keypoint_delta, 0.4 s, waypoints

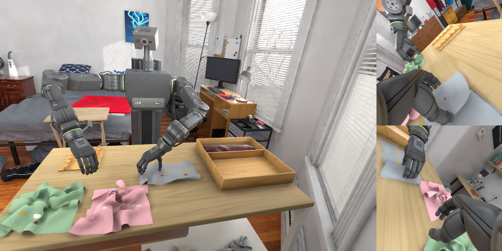R -323 427 582, 6 100 -4, 81 -7 -58, 28, tips 13 19 104, 18 60 105, 3 60 105, -11 60 102, -23 62 92. L -118 472 663, 0 100 0, 97 0 25, 62, tips 12 -2 104, 17 -77 105, 3 -77 105, -11 -77 102, -22 -75 92. Base. Camera 499, 3 37 93, 100 -8 0

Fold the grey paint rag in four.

R501500501495501501503500496t500500500i500500500m500499500l500500500 L499510500501500500501500500t500500500i500500500m500500500r500500500l499497498 B500500500
